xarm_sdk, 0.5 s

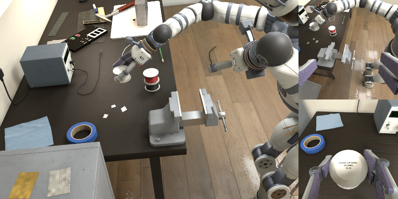R 678 -150 905, 79 5 -61, 5 -100 0, 65. L 322 223 1137, 12 -77 -63, -98 -17 3, 120. Camera 527 970 1639, 3 -78 -62, -99 4 -10
right.set_servo_cartesian([677.6, -149.8, 905.3, -179.7, -52.4, 2.9])
right.set_gripper_position(460)
left.set_servo_cartesian([321.8, 223.2, 1136.7, 177.2, -51.0, -77.8])
left.set_gripper_position(850)

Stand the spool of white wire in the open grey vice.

right.set_servo_cartesian([584.3, -66.3, 933.2, -179.6, -51.9, 5.4])
right.set_gripper_position(391)
left.set_servo_cartesian([321.6, 223.2, 1137.0, 177.3, -51.0, -77.9])
